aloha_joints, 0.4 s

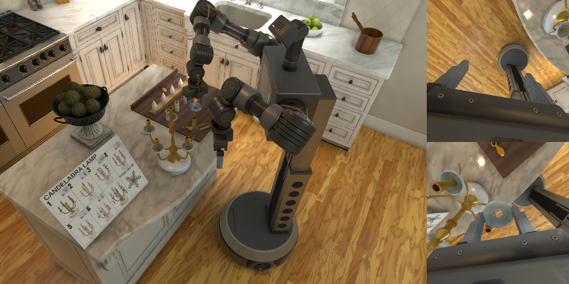R joints 118 10 -106 113 -69 21 73, 444 -65 308, 0 0 -100, -87 -50 0, 55. L joints 159 50 -131 131 -78 41 160, 360 361 441, 0 0 -100, 0 -100 0, 110. Torso joints 919. Base. Camera 444 1156 1341, -5 -69 -73, -100 4 4
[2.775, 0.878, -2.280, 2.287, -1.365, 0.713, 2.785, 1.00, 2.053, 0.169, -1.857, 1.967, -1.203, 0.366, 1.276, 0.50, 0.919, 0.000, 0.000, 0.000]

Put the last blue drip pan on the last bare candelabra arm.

[2.773, 0.877, -2.279, 2.288, -1.362, 0.713, 2.789, 1.00, 2.108, 0.033, -1.845, 1.812, -1.189, 0.462, 1.273, 0.42, 0.919, 0.000, 0.000, 0.000]
